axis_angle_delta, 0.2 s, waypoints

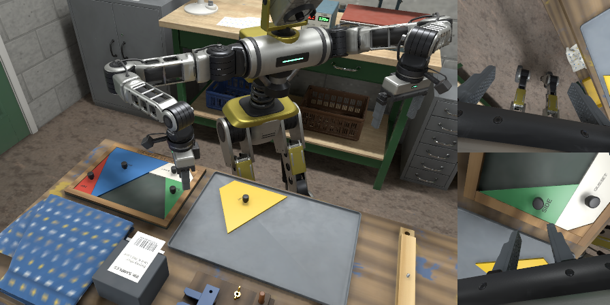R 300 -429 930, 0 0 -100, -99 12 0, 40. L 452 113 1091, 0 0 -100, 0 -100 0, 110. Base. Camera 1020 -606 1627, -71 31 -63, 39 92 1

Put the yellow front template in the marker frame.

right position: 2.8 4.8 0.5; rotation: 0.00 0.00 1.00 8.5
left position: 0.0 0.0 0.0
base: 0.0 0.0 0.0
